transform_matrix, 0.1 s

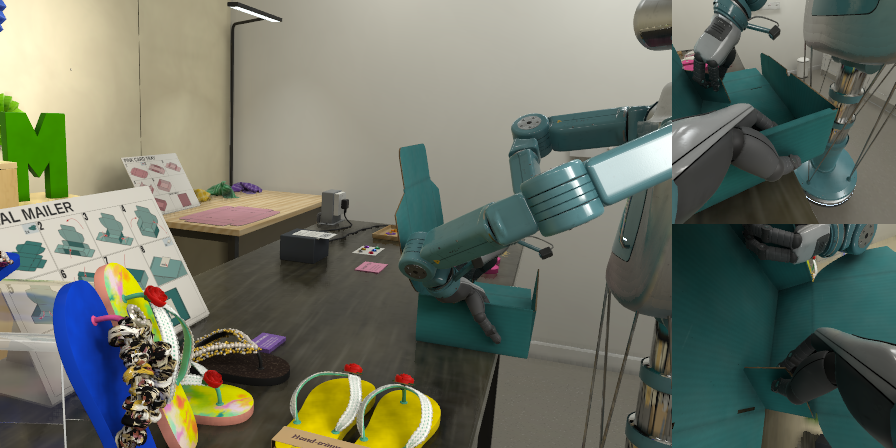R 437 -24 961, 40 -29 -87, 59 81 0, 0, tips 14 39 123, 22 50 126, 4 50 124. L 349 205 933, -58 10 -80, 7 99 7, 6, tips 20 -36 124, 21 -56 124, 4 -57 124. Base. Camera 294 1310 1337, 32 -93 -19, -94 -33 4
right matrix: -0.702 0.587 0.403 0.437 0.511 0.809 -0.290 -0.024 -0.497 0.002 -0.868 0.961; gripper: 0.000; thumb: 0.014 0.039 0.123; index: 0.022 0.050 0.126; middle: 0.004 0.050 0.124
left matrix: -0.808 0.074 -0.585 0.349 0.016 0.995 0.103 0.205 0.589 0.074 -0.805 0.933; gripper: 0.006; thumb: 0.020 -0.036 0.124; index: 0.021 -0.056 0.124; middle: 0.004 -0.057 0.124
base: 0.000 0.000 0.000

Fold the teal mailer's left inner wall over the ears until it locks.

right matrix: -0.706 0.587 0.396 0.439 0.510 0.810 -0.290 -0.023 -0.491 -0.003 -0.871 0.958; thumb: 0.019 0.072 0.106; index: 0.018 0.024 0.111; middle: 0.005 0.039 0.117
left matrix: -0.776 0.068 -0.627 0.346 0.006 0.995 0.101 0.208 0.630 0.075 -0.773 0.928; gripper: 0.000; thumb: 0.017 -0.045 0.120; index: 0.021 -0.051 0.122; middle: 0.004 -0.056 0.124
